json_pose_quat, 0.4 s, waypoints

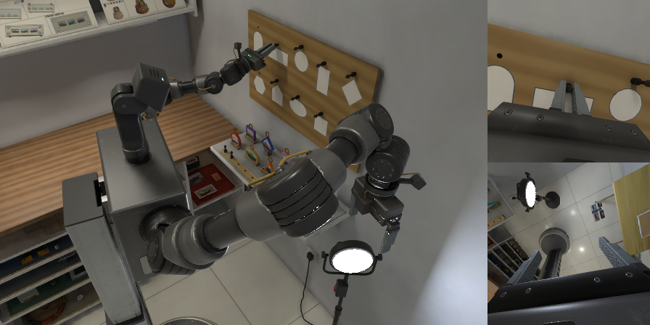R 502 -381 519, 0 0 -100, 0 -100 0, 110. L 691 564 564, 93 19 31, 20 -98 0, 13. Base. Camera 30 -828 1209, 27 72 -63, 93 -37 -3
{"right": {"position": [0.502, -0.381, 0.519], "rotation": [0.000, -1.000, 0.000, 0.000], "gripper": 0.110}, "left": {"position": [0.691, 0.564, 0.564], "rotation": [0.084, -0.585, -0.059, -0.805], "gripper": 0.013}, "base": [0.000, 0.000, 0.000]}

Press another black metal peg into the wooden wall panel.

{"right": {"position": [0.501, -0.382, 0.519]}, "left": {"position": [0.702, 0.566, 0.563], "rotation": [0.084, -0.585, -0.060, -0.805], "gripper": 0.000}}
